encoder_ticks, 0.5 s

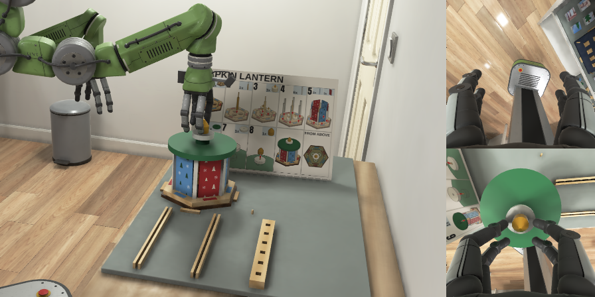R joints 18 -21 91 44 116 152 -130, 466 -323 205, 0 0 -100, -67 -74 0, 40, tips 18 -28 146, 18 28 147, -18 28 147, -18 -28 147. L joints -6 -50 73 90 120 147 -132, 345 171 124, 0 0 -100, 20 -98 0, 126, tips 18 74 147, 18 -74 147, -18 -74 147, -18 74 147. Torso joints 735. Base. Camera -129 -1457 657, 48 80 -37, 87 -49 7
2253,1812,3087,2551,3369,3783,568,40,18,-28,146,18,28,147,-18,28,147,-18,-28,147,1983,1478,2878,3067,3419,3723,542,126,18,74,147,18,-74,147,-18,-74,147,-18,74,147,735,0,0,2048

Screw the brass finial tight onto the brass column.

2260,1807,3090,2550,3372,3779,374,40,18,-28,146,18,28,147,-18,28,147,-18,-28,147,1983,1480,2874,3068,3421,3721,544,126,18,74,147,18,-74,147,-18,-74,147,-18,74,147,736,0,0,2048
